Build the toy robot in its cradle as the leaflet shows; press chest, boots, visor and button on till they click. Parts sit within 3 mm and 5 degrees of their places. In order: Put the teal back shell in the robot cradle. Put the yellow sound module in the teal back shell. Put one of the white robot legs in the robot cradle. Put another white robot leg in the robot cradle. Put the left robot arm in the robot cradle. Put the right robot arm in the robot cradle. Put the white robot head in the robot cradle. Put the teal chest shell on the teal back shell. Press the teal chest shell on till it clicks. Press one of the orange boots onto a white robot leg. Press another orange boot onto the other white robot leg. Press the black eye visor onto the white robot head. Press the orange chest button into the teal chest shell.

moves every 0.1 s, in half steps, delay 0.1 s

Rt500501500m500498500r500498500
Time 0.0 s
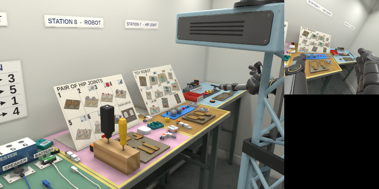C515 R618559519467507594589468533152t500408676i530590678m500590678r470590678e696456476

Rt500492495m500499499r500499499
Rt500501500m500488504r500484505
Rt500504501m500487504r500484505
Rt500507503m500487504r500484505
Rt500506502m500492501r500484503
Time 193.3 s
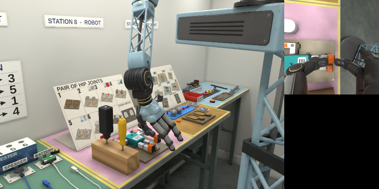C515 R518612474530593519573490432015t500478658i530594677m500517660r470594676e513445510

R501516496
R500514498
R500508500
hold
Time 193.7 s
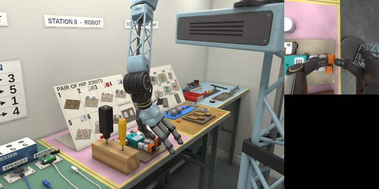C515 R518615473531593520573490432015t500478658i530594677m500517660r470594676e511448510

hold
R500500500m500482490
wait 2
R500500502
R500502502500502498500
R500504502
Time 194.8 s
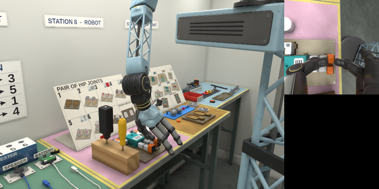C515 R518616474532593519572490431015t500478658i530594677m500517660r470594676e511449509

R500506500
R500500500
hold
hold
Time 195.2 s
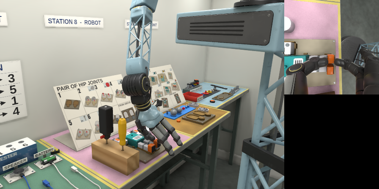C515 R518616474531593520572490431015t500478658i530594677m500517660r470594676e511449510

hold
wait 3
R500498500
hold
R502498500
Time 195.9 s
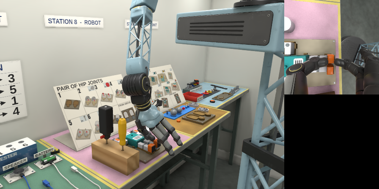C515 R518616474531593520572490431015t500478658i530594677m500517660r470594676e511449510

hold
R502502500
hold
R500504500
hold
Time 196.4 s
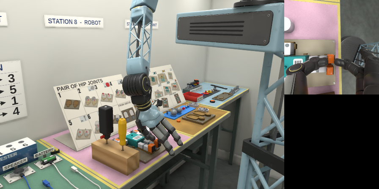C515 R518616474532593520572490431015t500478658i530594677m500517660r470594676e511449510

R500500500
hold
hold
hold
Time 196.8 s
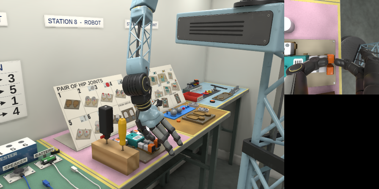C515 R518616474531593519572490431015t500478658i530594677m500517660r470594676e511449510

Rt500509496m500482488
hold
hold
hold
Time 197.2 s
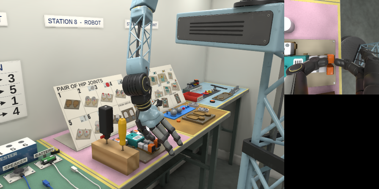C515 R518616474531593520572490431015t500478658i530594677m500517660r470594676e511449510

R500500498
hold
hold
R500502500
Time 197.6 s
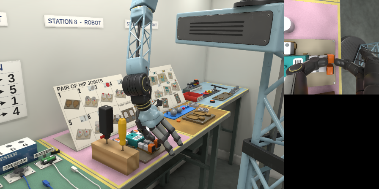C515 R518616473531593520572490431015t500478658i530594677m500517660r470594676e511449509

hold
R500504500
hold
R500500500
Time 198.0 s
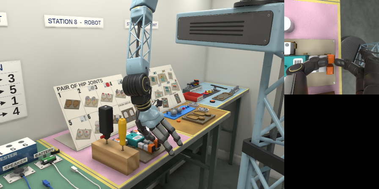C515 R518616473531593520572490431015t500478657i530594677m500517660r470594676e511449509

hold
hold
hold
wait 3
R500498500
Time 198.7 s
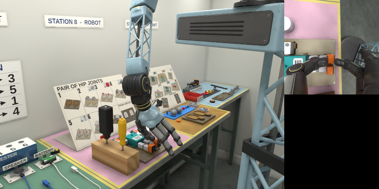C515 R518616473531593520572490431015t500478658i530594677m500517660r470594676e511449509

R500496500
R500496500
R500496500
R500496500
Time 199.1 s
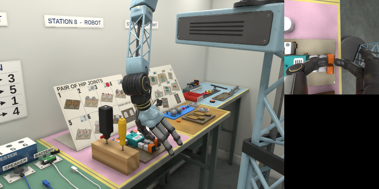C515 R518616473531593519572490431015t500478658i530594677m500517660r470594676e511448509

hold
hold
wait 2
R500502500
hold
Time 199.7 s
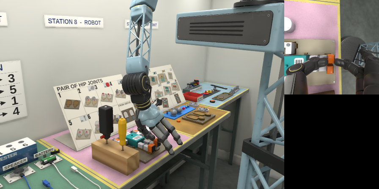C515 R518615473532593519572490431015t500478658i530594677m500517660r470594676e511448509

R502504500
R502504500
R500504500
R500504500
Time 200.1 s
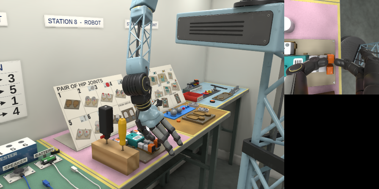C515 R518616473532593519572490431015t500478658i530594677m500517660r470594676e511449509

R500504500
R500504500
R500500500
hold
